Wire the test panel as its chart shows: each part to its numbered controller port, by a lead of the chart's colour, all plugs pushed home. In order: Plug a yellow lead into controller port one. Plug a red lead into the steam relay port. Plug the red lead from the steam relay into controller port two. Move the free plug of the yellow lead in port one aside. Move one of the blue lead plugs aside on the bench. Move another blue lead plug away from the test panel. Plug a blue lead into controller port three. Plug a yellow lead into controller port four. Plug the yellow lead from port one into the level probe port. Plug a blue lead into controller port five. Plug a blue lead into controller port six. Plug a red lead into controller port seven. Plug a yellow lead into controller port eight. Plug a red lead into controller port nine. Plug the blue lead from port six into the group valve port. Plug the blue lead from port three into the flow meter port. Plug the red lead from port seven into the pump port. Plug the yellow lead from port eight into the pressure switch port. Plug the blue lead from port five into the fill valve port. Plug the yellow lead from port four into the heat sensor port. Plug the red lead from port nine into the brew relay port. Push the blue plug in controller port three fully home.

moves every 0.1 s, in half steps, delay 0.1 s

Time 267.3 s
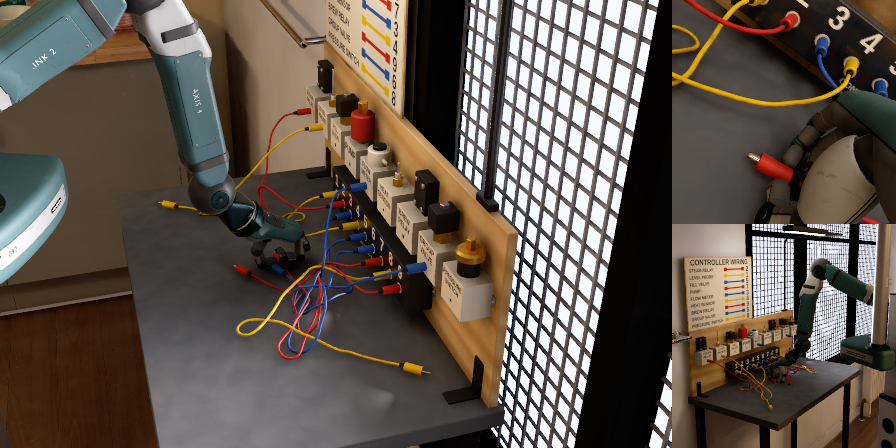C531 R480710563498598517595497530003t518534604i518561606m506543573e437574532

R500500500t501511496i502490496m500500497
Rt500506498i501493498m500500497
Rt499501500i500497500m500500497
R500502500503504500500t499499500i500498500m500500497
R499502498517520504500t499499500i500499500m500500497
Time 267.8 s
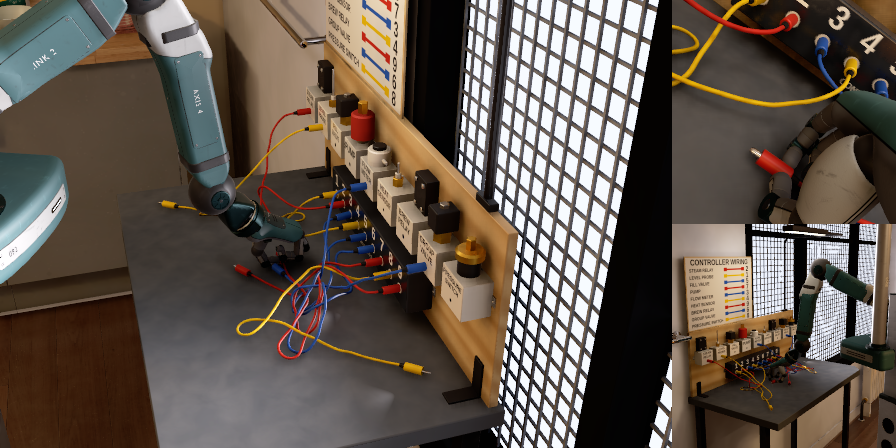C531 R480710563498598518595496530000t519537604i518559606m506543568e437574532

R497502497532538507500t499499500m500500497
R497502497542544507500t499502500i500497500
R497504497545544502500i500498500m500501499
R497504497546540499500t500501500i500499500m500501501
R497506497542532497500t501500501m500501502
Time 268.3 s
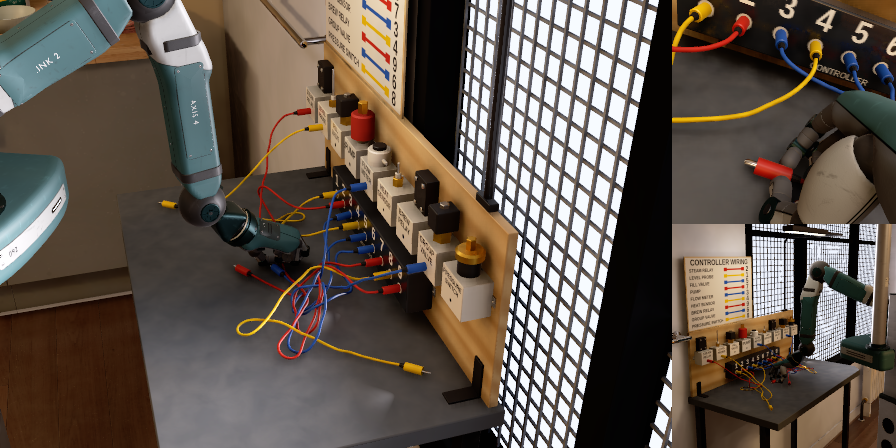C531 R480710564503590543600496501001t517535605i518559607m506543564e439577532

R499506498529520497500m500500503
Rt500499501i500499500m500500504
Rm500499504
Rm500500503
Rt499500500i500498499m500500503
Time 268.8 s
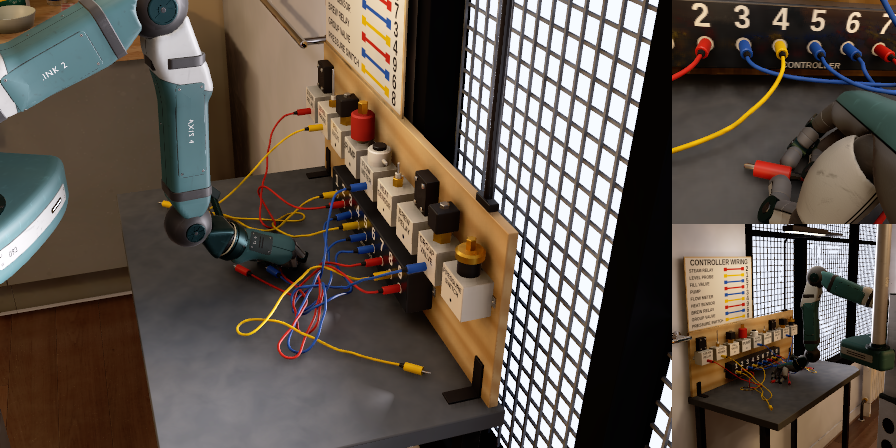C531 R480710564512580559599496485001t518535605i518560607m506544569e442583533

Rt500506498i501492496m500500501
Rt501513494i502487493m500500498
Rt502518490i504483490m500500497
Rm500500497
Rm500500497
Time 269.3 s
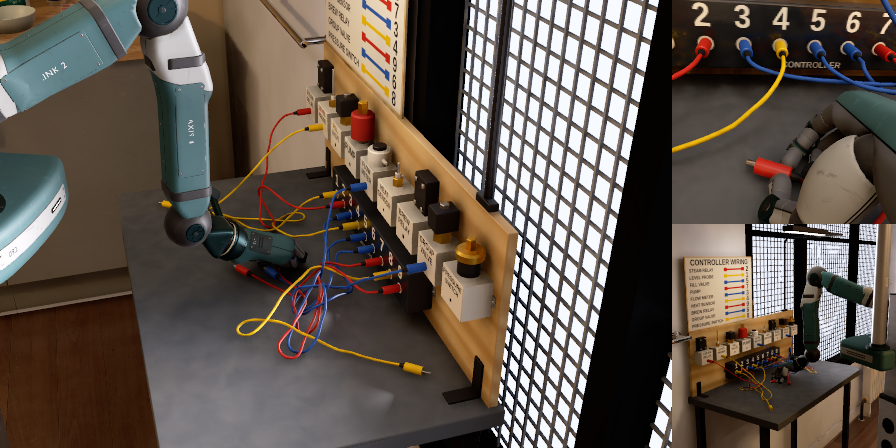C531 R480710564512580559599496485000t519536605i518559606m506544569e442583533

Rm500500497
Rm500500497
hold
R503498500m500501498
R503492500
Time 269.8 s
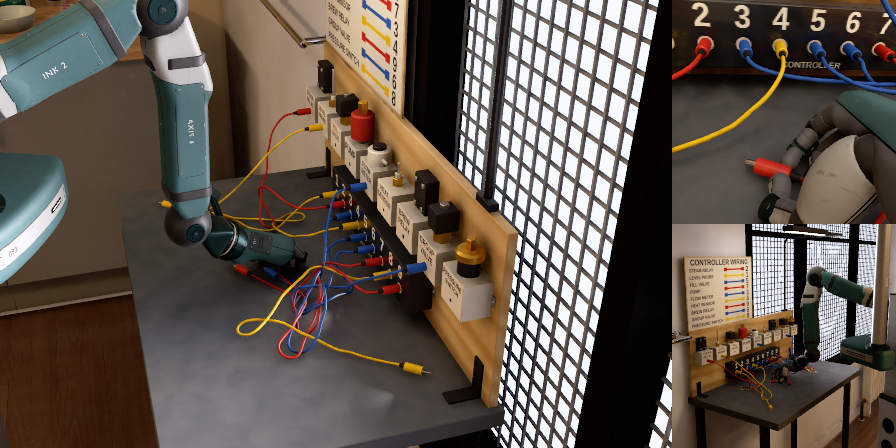C531 R480710564512580559599496485000t519537605i518559607m506544564e442583533

R502484499
R499478498t501514492i503487492m500501499
R499472498t500510495i502490495m500501498
R500472500t500507497i501493497
R500480500
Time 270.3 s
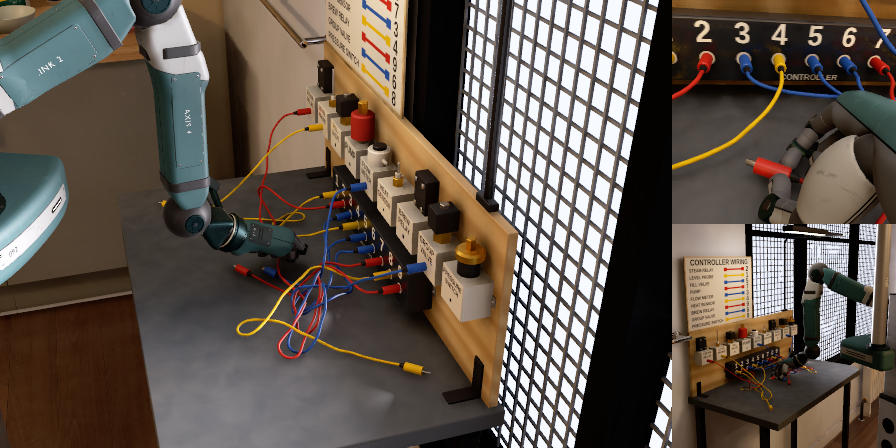C531 R480705564512580559599496485000t518537605i518558607m506545562e440579532

Rt500507496m500500501
Rt501508496i502492496
hold
Rt501509496i502491496
R500500500t500510495
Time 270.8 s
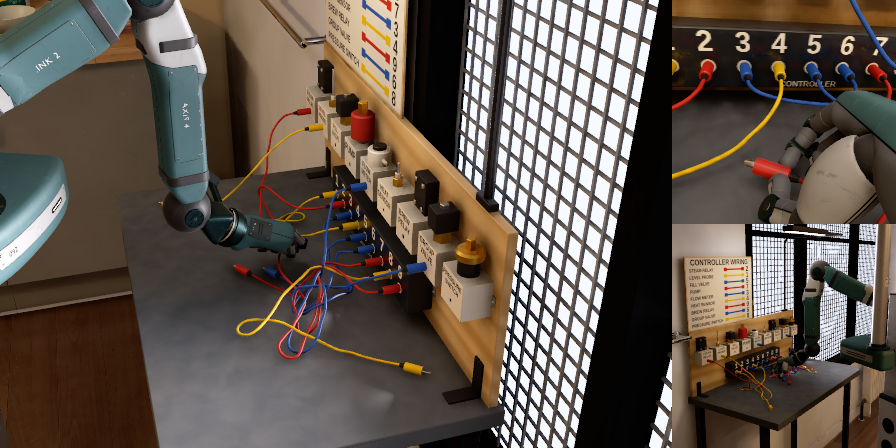C531 R480703564512580559599496485001t518536606i519558607m506545562e439576531

hold
Ri501491495
hold
R498492501504504505500
R498478504509510514500
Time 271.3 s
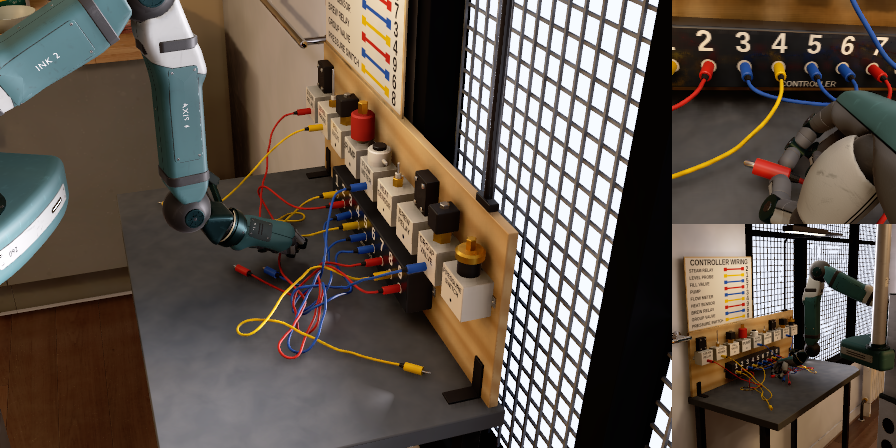C531 R480703564512580559599497485000t518536606i519558608m506545562e439576531

R498462510516518523500
R494446515520526530500t501510494i501490494
R494436518523532538500t502510494
R495432519525536539500t502511494i502489494
R502434522523540541500t502513493i503488493
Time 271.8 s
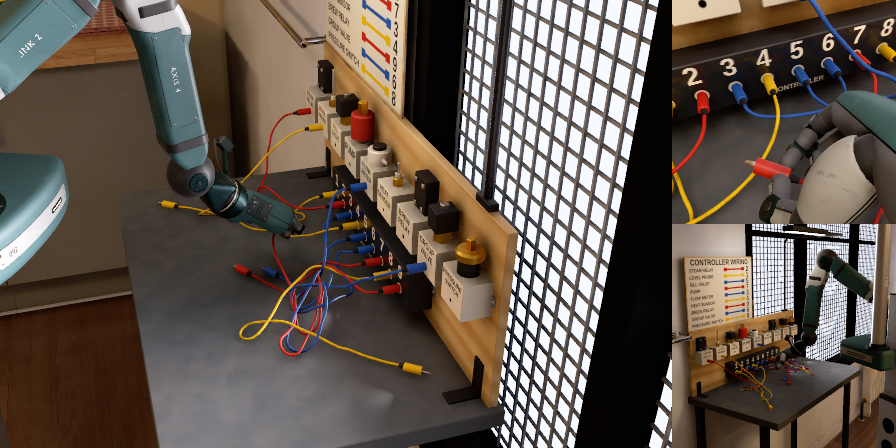C531 R479691568506572570591524466000t518537606i518558607m506545562e431564529

R511436522521544542500t502515491i503486492
R519440523521546542500t502517490i501484490
R529448523519550539500t503519487i499483488
R539454522516552539500
R547458523513554538500i503483489
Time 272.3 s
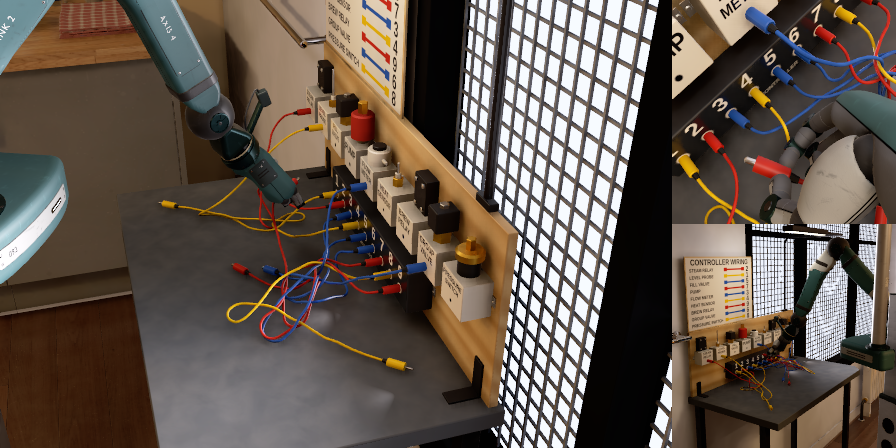C531 R483675574513561578556560444000t518537606i519558608m506545562e420552525

R553466524511550532500
R559478524507542525500
R556492521504528517500
R550504516
R533508509
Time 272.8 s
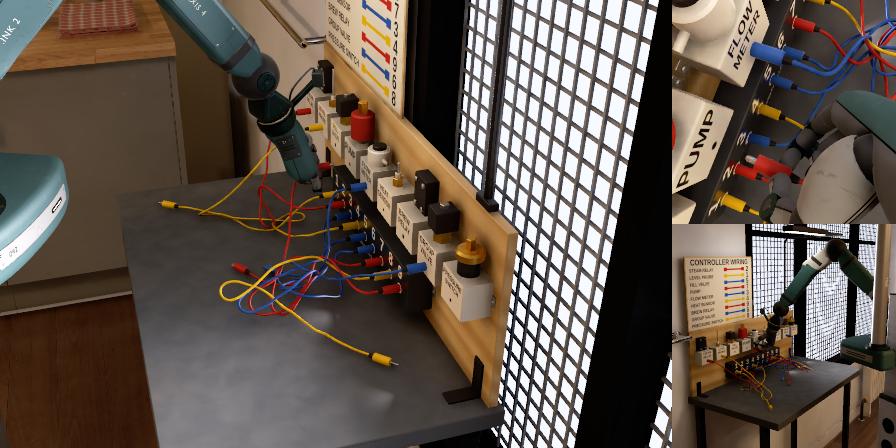C531 R497669580527560575519573435000t518537605i518558607m506545562e422554526

R515506503t503514492i503486492
Rt502510494i502490494m500500499
Rt502508496i502492496
R499500498500500500500t501508496
hold
